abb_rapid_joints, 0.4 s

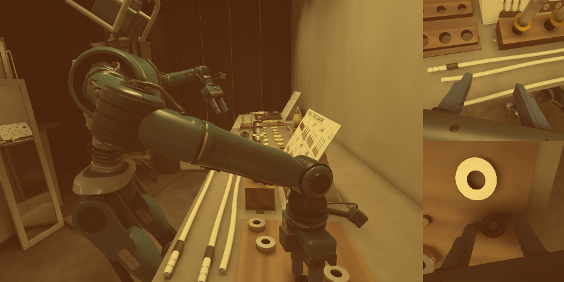R joints 63 72 -87 79 -94 65 7, 427 -501 18, 1 1 -100, 0 -100 -1, 54. L joints 110 84 -101 127 -85 66 5, 407 280 264, 37 -31 -87, -63 -78 1, 60. Torso joints 415. Base. Camera 229 -871 388, 10 97 -23, 99 -12 -7
T_ROB_R: MoveAbsJ [62.7,72.0,-87.1,78.8,-93.7,65.4,7.4], vmax, fine, tool0;
T_ROB_R: g_MoveTo 54.0;
T_ROB_L: MoveAbsJ [109.7,84.2,-101.3,127.4,-85.1,66.5,4.7], vmax, fine, tool0;
T_ROB_L: g_MoveTo 60.2;
Set_torso [415.0];
Set_base [0.0,0.0,0.0];

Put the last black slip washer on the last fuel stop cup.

T_ROB_R: g_MoveTo 11.6;
Set_base [0.3,0.1,0.0];
